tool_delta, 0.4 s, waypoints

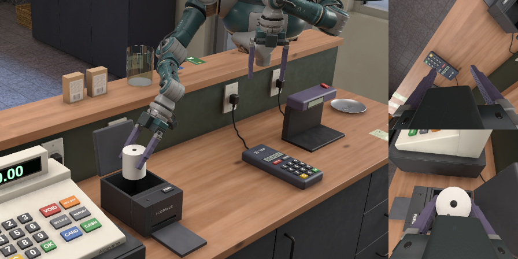R -134 817 1519, -46 77 -45, -70 0 72, 64. L 241 605 1682, 0 100 0, -100 0 1, 80. Camera 990, 2 42 91, 100 -5 0

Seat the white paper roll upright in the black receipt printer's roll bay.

R488500514500500500489 L500500518
